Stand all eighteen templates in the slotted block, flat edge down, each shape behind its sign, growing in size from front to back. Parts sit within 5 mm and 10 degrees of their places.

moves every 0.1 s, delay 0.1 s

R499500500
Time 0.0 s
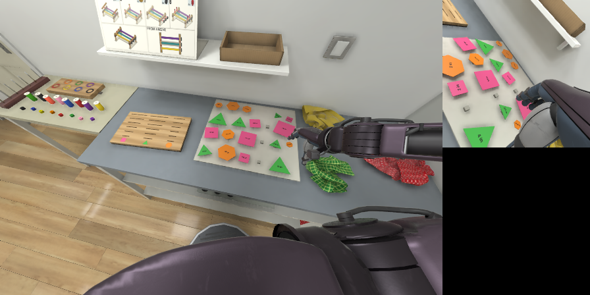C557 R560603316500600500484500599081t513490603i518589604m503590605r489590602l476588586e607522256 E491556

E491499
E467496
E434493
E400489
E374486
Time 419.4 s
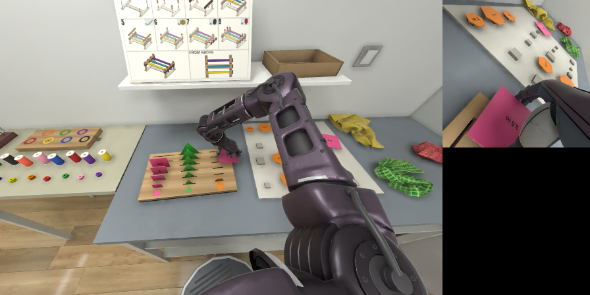C547 R504630358491600501599509511080t513494604i520586605m505587605r492535548l482535543e532545329 E472547

hold
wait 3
R501499498
hold
R501499499
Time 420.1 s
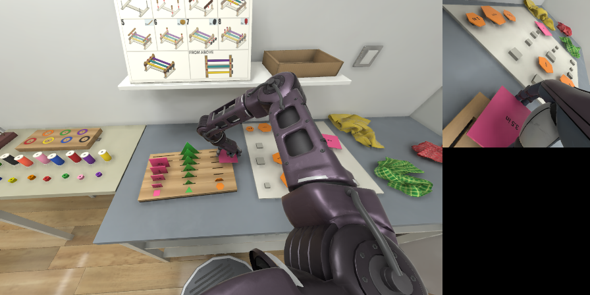C547 R504630358491600501599509512080t513494604i520586605m505587605r492535548l482535543e533545329 E472547

hold
R500499499
hold
R499501498
R499505498t501510502i500493502m499495500e495500500
R498508498500501499500e491501500
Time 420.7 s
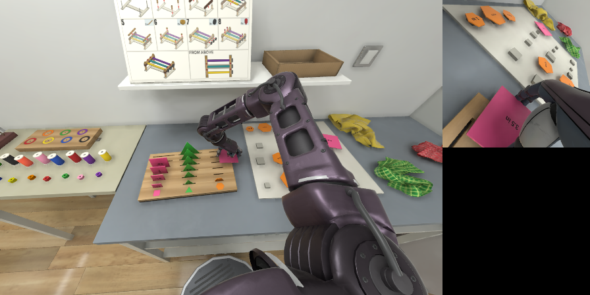C547 R505630358491600501599509512080t513494604i520586605m505587605r492535548l482535543e533545329 E472547

R498507499e490500500
R499504499e495500500
R500502499e498500500
hold
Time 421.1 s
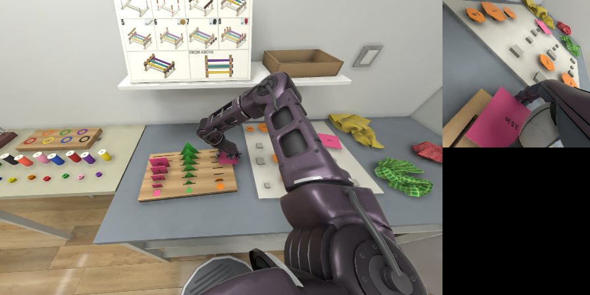C547 R504633358492600501599508511080t513493604i520586605m505586605r492535548l482535543e530545329 E472547

hold
hold
hold
hold
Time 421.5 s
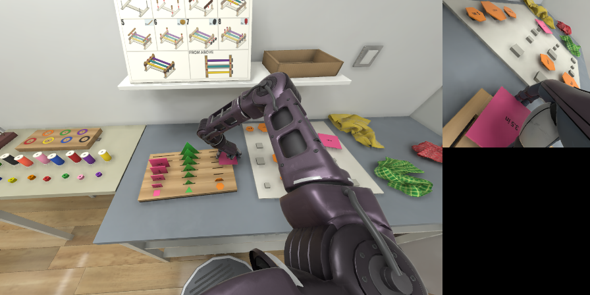C547 R504633358492600501599508511080t513493604i520586605m505586605r492535548l482535543e529545329 E472547

R499500499500499501500t500507501i500497501m500498500
Rt500501500i500499500m500499500
Rt500498500i500501500m500502500
R500498499t500496499i500503499m500503500
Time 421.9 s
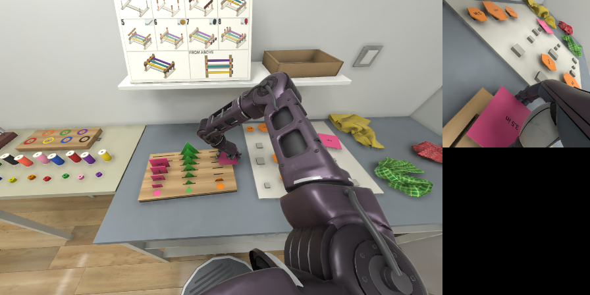C547 R504633358491600501599509512081t513493604i520587605m505587605r492535548l482535543e530545329 E472547

R501496499500500501500
R503493499499500503500t500499500i500499500m500501500
R507492499499500506500t500501500m500498500r500500501l500499502
R511492500499500508500t500505501i500497500m501495500r500498508l501498507
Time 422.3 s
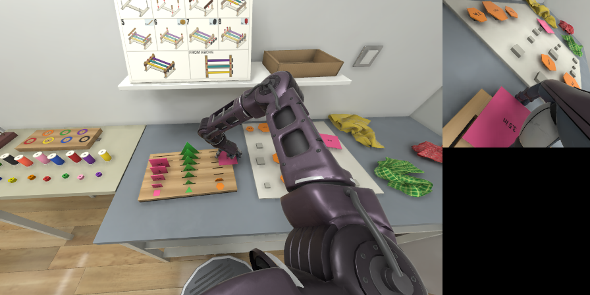C547 R505632358489599500599511512081t513489603i520587605m505589605r492535548l482535543e531544329 E472547

R511494501499500509500t500510502i499500500m501497500r500498507l501498506
R510496501499500509500t500506501i500500499m500495500
R507497500499500509500i500500499
R505497499499499508500t500503500i500500499m500494500
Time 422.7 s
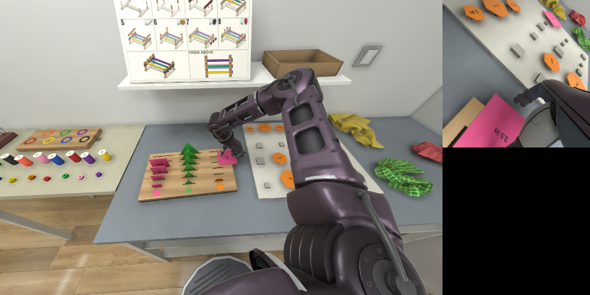C547 R508630358478597499597522512074t513497605i519582606m505585605r492533555l482533550e541542328 E472547

R504497499499499508500i500502499
R504498500499500509500t499504500i500497498m500495500
R505498500499500509500t500503500i501506498m500498500e524508495
R505499500499500509500t500508500i500502499m500496500r500501499l500501499e525509494
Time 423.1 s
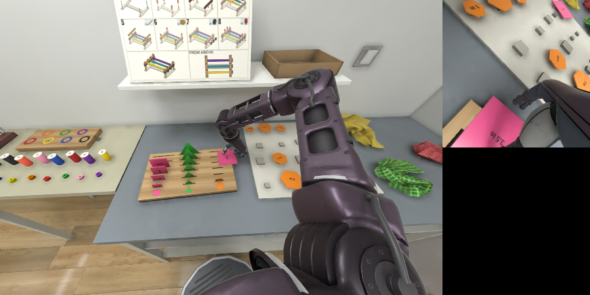C547 R510629358466594497593534512067t513500605i519579607m505579605r492533555l482533550e549542326 E472547

R506499500499500509500t500504500i500500499m500496500r500500501l500500501e522508494
R505499499499500509500t500504500i500490500m500495501l500500501e522508493
R505499499499500509500t500502500m500496500l500500501e521510493
R505500499499500509500t500504500i500502500m500498500r499500500e520512493
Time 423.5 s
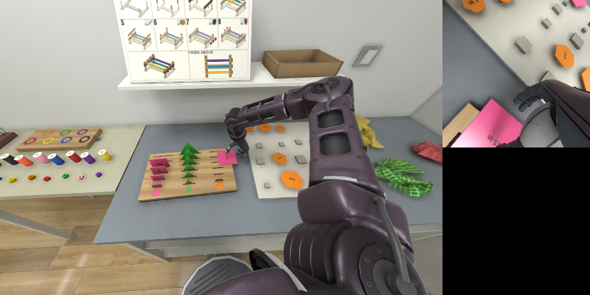C547 R512628359455589495588545511058t513505605i519577606m505574605r492533555l482533550e558545324 E472547

R504500500498500509500t500510499i500502500m500495499r500500498l500500498e519510492
R504501500498500509500t500504500i500493500m500495500r500501500l500500499e516509493
R504501500499500509500t500503500i500491499m500495500e515509493
R505501499499500509500t500503500i500491499m500495500r500500501l500500501e516509492
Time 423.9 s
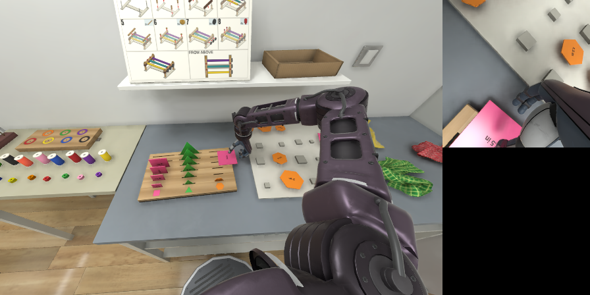C547 R513628359444583493582556510047t513513604i520575606m505569605r492534555l482533549e565549321 E472547

R504502499499500509500t500501500i500502500m500499500e515509492
R504504500499500508500t500507499i500501500m500497499r500500499l501500500
R502506500t500503500i500495500m500496500r499500500
R501505499500500502500t500503500i500496500r499500500
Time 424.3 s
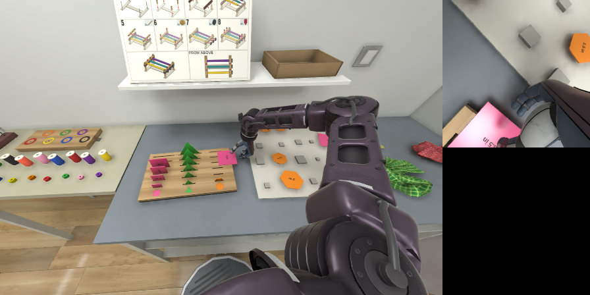C547 R515630359435575492575566509040t513515604i520569606m505566605r492534556l482533550e571553319 E472547

R499503499i500495500m500497501r500500501
Ri500499500m500500501
R499500499t500506499i500496499m500498499r500500499
Rt500501500i500497500m500499500r500500499
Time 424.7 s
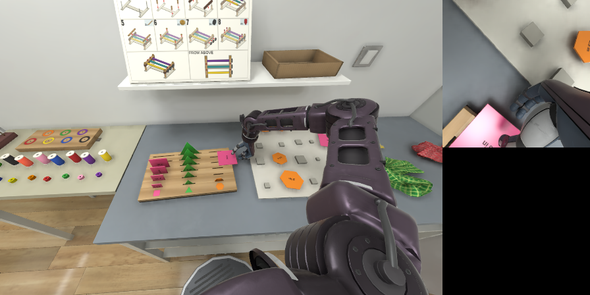C547 R515631359433574492573567509033t513517604i520564605m505562605r492534556l483533550e571553318 E472547

Rt500504500i500497500m500496499
Rt500498500m500500501l500500501
R499500499t500503500i500495500m500495500
R496503499t500503500
R493506499i500495500
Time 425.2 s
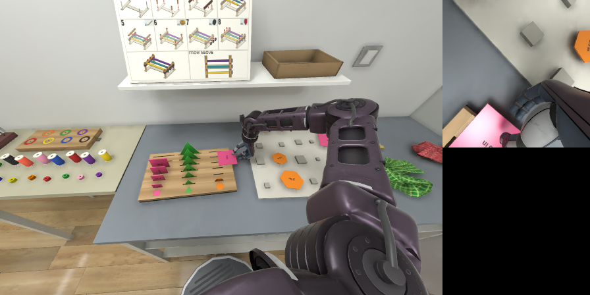C547 R515631359433574492573567509027t513520604i520560605m505559605r492534555l482533550e571554318 E472547

R490506498500500499500t500501500i500499500
R490505498t500506499i500497499m500496499r500500499l500500499
R491503498t500501500i500499500m500499500r500500501
R494502499t500507498i500496499m500497499r500500499
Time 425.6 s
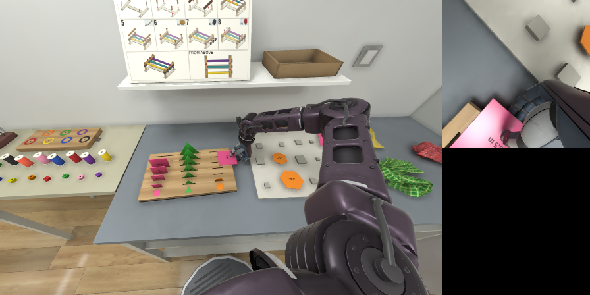C547 R512634359434575492574567509019t513524604i520555605m505555605r492534555l482533550e568554320 E472547

R496500499t499500500i500500501m500500501r500500501
Rt499498501m500502501l500500501
Rt500496502
Rt500496501i500495500m500495500
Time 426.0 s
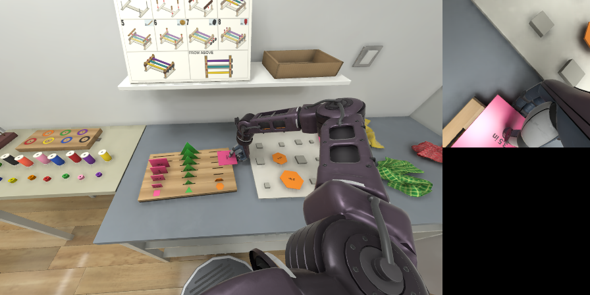C547 R510634359434575492574567509015t513526604i520554605m505553605r492534555l482533550e567555321 E472547

Rt500498500i500494500m500495500
Ri500494500m500494500
Ri500494500m500494500
Ri500493500m500494500
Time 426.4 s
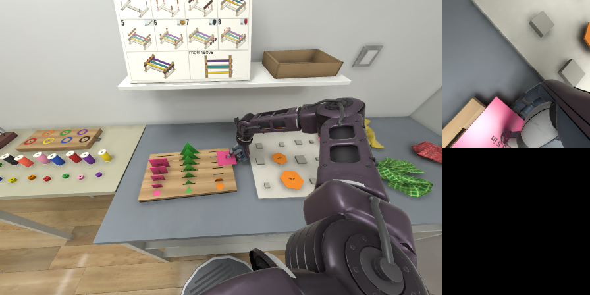C547 R510634359434575492574567509014t512523604i520549606m505550606r492534556l482533550e567555321 E472547

Ri500494499m500494499
Rt501505499i499497498m500498498l500500499
Rt501513497i499496497m500497497r500500498l500500498
Rt502519495i498495498m500496497l501500498
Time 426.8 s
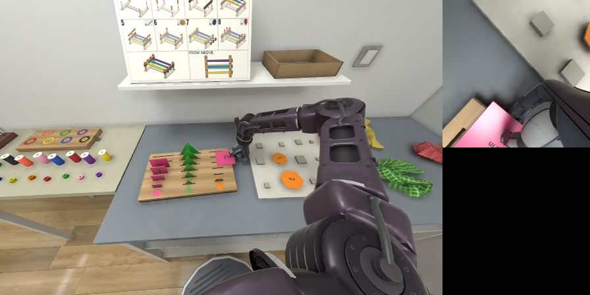C547 R510634359434575492574567509008t512522604i520543605m505543605r492534556l482533550e567555321 E472547

Ri499494497m499495497r500500497l501500498
Ri498492497m499494497l501501498
R500499499i498491496r500500498
R500498499i498492497r500500498l500500498
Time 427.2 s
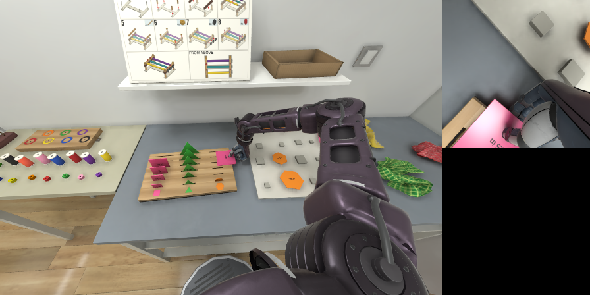C547 R510634359434574492574567509004t513527604i520544605m505543604r492534553l482533548e567555321 E472547

R500496499r500500498l500500498
R500494499
R500492499t501514495i499494498r500500498l500500498
R499491499
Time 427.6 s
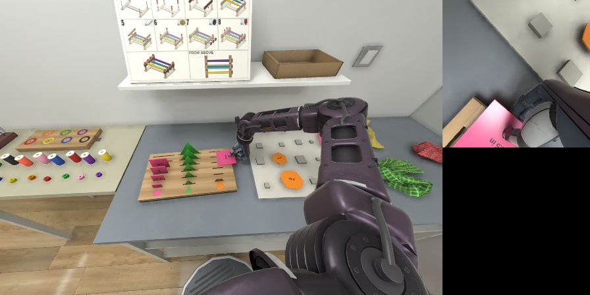C547 R511633359434574492574567509003t513527604i519542604m505542604r492534551l482534546e568554320 E472547

R498491499
R498491499t501513496i498494498m500493497r500501498l500501499
R497490499
R497490499
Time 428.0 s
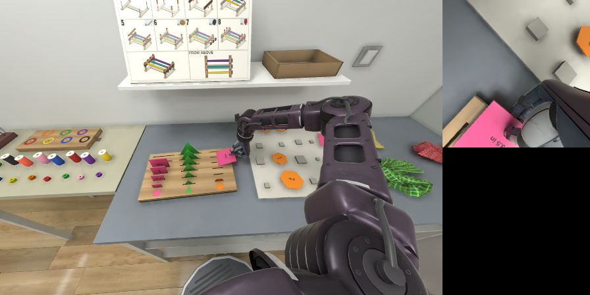C547 R510629359434574492574567509000t512529603i520542605m505542604r492534549l482534544e569553320 E472547

R496488499t501513496i499494498m499492496r500501499l500501499
R495485499
R494480498
R494478498t501515495r499501499
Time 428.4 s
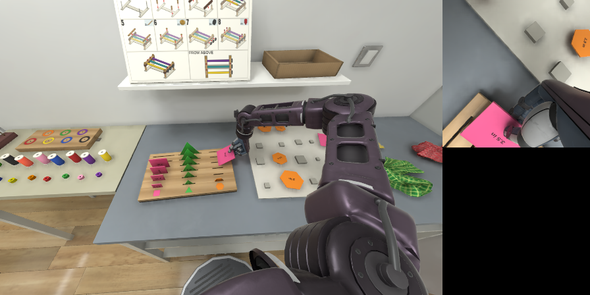C547 R509625358434575492574567509000t512529604i520540605m506540604r492535547l482535543e569551320 E472547

R495483499
hold
hold
hold
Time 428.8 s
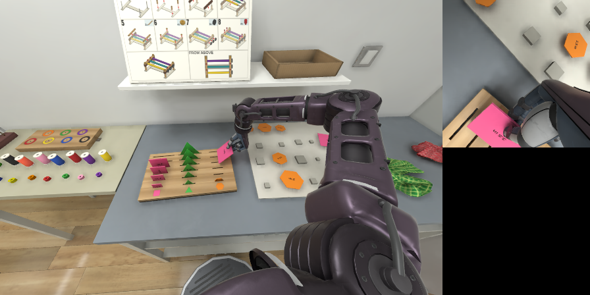C547 R507619358434575492574567509000t512529604i520540605m506540603r491536547l482535543e569549320 E472547

hold
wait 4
R495497494500498500500t501513495i499497499m498495497
R491494490500495499500t501511497i499498500m499495498
R484489487500491497500t501510497e491491504
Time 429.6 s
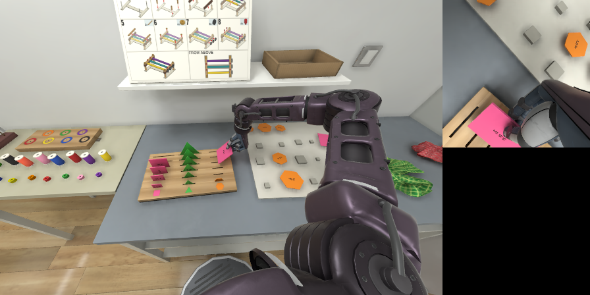C547 R506618357434575491574567510000t512529604i520541605m505540603r491536547l482535543e569549319 E472547

R478485486501487496500t501508497m500496498e484487507
R471482488501483496500t500508497i500498499
R468480491501482495500
R466480496501481495500m499497499
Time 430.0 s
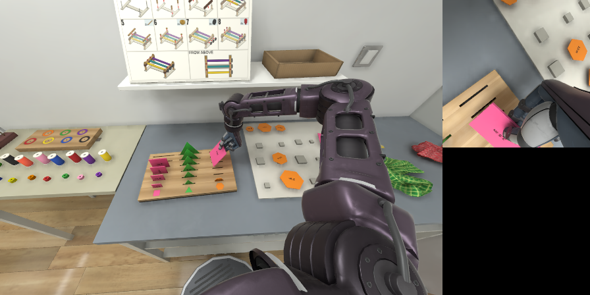C547 R498612352441578480574563525000t512528604i520540605m505539603r491536547l482535543e563545322 E472547

R465479498502481495500t501509498i500501500e464480509
R465480500503481495500r500500501e461477507
R465481501503481496500e460476504
R466485502503481496500e461484503
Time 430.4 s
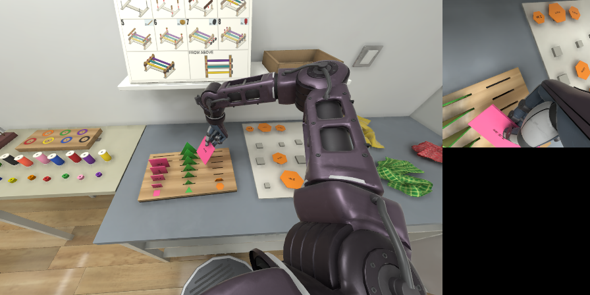C547 R485605351454583468569556546000t512528604i519539605m504539604r491536547l482535543e549537326 E472547

R466489503503481496500l500500501e460486501
R466493504504481496500t501508497e460489500
R465495504505481496500
R465497503505481497500
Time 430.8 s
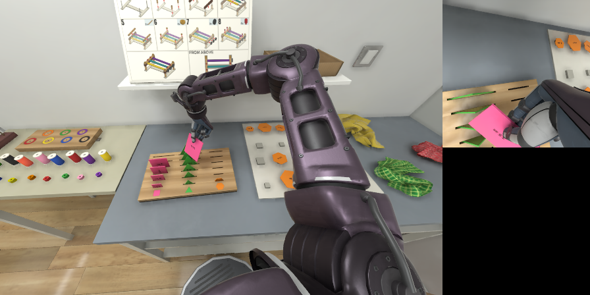C547 R471601353468586461557550565000t512528604i519540605m504539604r491536548l481535543e533531326 E472547

R466499504504481497500
R466499504504481497500
R465500504505481498500
R465500504506481498500
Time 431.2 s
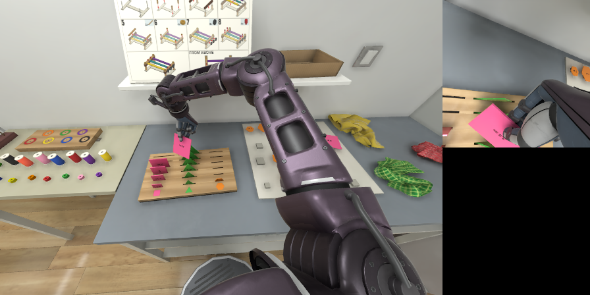C547 R458601355483590460540544580000t512528604i519540605m504539604r491536548l481535544e518533325 E472547

R466501504506481498500
R466505504506481499500
R466509504505481499500
R466515504506481499500
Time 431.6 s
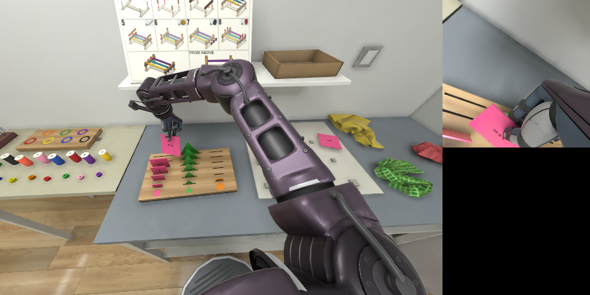C547 R445602357495593463518537591000t512528604i519540605m504539604r491536548l481535544e505537323 E472547

R466519504506481500500
R469521504505483501500
R474521503504485501500
R481517502504489500500
